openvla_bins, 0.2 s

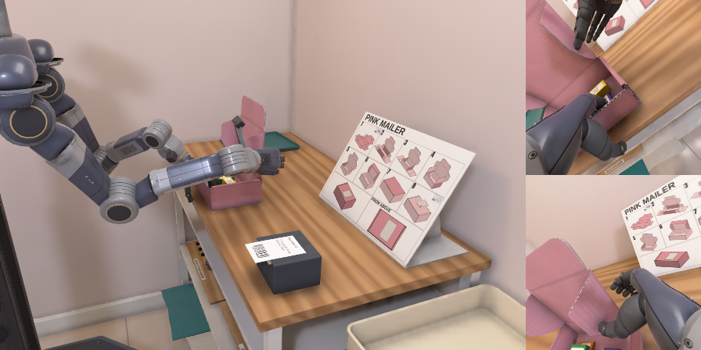R -6 -51 1251, -20 4 98, 97 -9 21, 62, tips 15 6 124, 21 83 125, 4 83 125, -13 84 122, -27 86 110. L -190 68 1291, 0 93 37, -96 10 -27, 50, tips 15 -14 125, 21 -79 126, 4 -80 125, -12 -80 121, -28 -81 109. Base. Camera 1419, 0 -93 -38

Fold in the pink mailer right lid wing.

125 123 135 133 117 125 141 128 130 128 128 126 128 128 126 128 128 126 128 128 127 128 128 128 128 128 128 128 155 128 128 128 128 128 128 128 128 128 128 128 128 128 128 128 128 128 128
